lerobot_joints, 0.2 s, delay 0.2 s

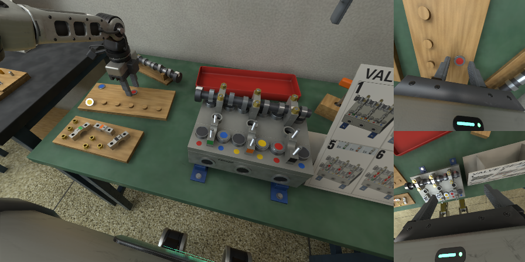R joints 128 33 -108 82 -60 99 -134, 468 -178 350, 0 0 -100, 0 -100 0, 110. L joints 92 43 -118 58 -74 68 -78, 547 375 36, 0 0 -100, 100 0 0, 42. Torso joints 377. Base. Head 14 53. Camera 111 18 461, 58 15 -80, 25 -97 0
{"right_j1.pos": 128.0, "right_j2.pos": 33.2, "right_j3.pos": -108.1, "right_j4.pos": 81.8, "right_j5.pos": -59.7, "right_j6.pos": 98.5, "right_j7.pos": -134.2, "right_grip.pos": 100, "left_j1.pos": 91.5, "left_j2.pos": 42.9, "left_j3.pos": -118.0, "left_j4.pos": 58.4, "left_j5.pos": -74.2, "left_j6.pos": 68.0, "left_j7.pos": -78.2, "left_grip.pos": 39, "t1.pos": 377.2, "forward.pos": 0.0, "left.pos": 0.0, "turn_left.pos": 0.0, "pan.pos": 14.5, "tilt.pos": 53.4}

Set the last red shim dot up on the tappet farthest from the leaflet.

{"right_j1.pos": 128.0, "right_j2.pos": 33.2, "right_j3.pos": -108.1, "right_j4.pos": 81.8, "right_j5.pos": -59.7, "right_j6.pos": 98.5, "right_j7.pos": -134.2, "right_grip.pos": 100, "left_j1.pos": 90.2, "left_j2.pos": 42.4, "left_j3.pos": -117.9, "left_j4.pos": 57.5, "left_j5.pos": -74.2, "left_j6.pos": 67.0, "left_j7.pos": -78.5, "left_grip.pos": 39, "t1.pos": 377.2, "forward.pos": -0.1, "left.pos": 0.0, "turn_left.pos": 0.0, "pan.pos": 14.4, "tilt.pos": 53.3}
